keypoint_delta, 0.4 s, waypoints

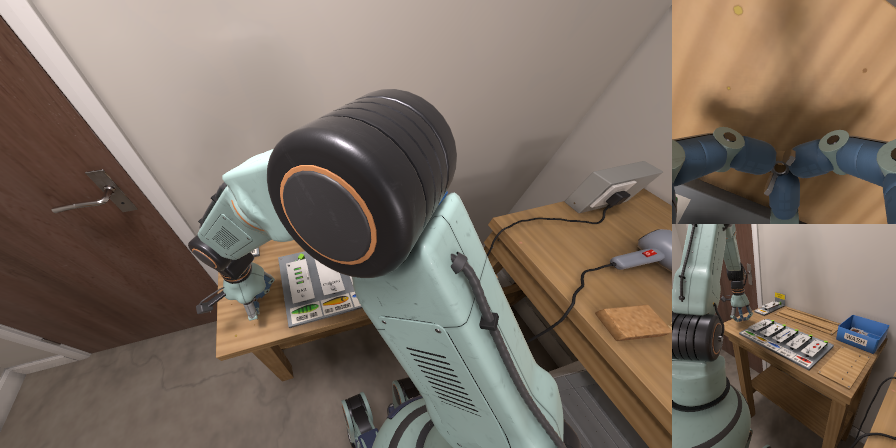R -202 606 256, 0 100 0, -27 0 96, 8, tips 0 -14 132, 9 6 132, -10 6 132. Base. Head -16 50. Camera 621, 0 77 64, 100 0 0

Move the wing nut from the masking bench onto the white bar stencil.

R501490500498499508502499492t500503498i499497499m502497498 B500500500 E499499
